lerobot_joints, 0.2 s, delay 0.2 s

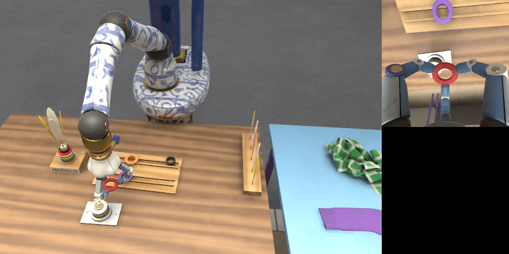R joints 19 48 19 72 -16 62 -50, 630 -74 116, 2 -1 -100, 61 79 1, 45, tips 0 -31 132, 26 15 132, -26 15 132. Torso joints 572. Base. Camera 1155 207 885, -72 -5 -69, -7 100 1
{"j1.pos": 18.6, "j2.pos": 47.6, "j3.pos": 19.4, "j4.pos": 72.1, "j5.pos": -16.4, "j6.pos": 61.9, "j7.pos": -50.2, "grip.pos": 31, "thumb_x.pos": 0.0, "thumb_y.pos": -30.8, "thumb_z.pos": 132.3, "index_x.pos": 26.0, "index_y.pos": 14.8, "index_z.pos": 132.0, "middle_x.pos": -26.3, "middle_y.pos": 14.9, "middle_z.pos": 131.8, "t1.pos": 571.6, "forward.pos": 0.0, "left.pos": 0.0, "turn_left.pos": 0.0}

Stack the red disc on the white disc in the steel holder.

{"j1.pos": 19.3, "j2.pos": 56.3, "j3.pos": 18.6, "j4.pos": 57.6, "j5.pos": -16.7, "j6.pos": 67.8, "j7.pos": -54.6, "grip.pos": 21, "thumb_x.pos": 0.0, "thumb_y.pos": -28.3, "thumb_z.pos": 131.4, "index_x.pos": 21.4, "index_y.pos": 12.2, "index_z.pos": 130.1, "middle_x.pos": -22.5, "middle_y.pos": 13.2, "middle_z.pos": 130.1, "t1.pos": 571.7, "forward.pos": -0.1, "left.pos": 0.1, "turn_left.pos": 0.0}
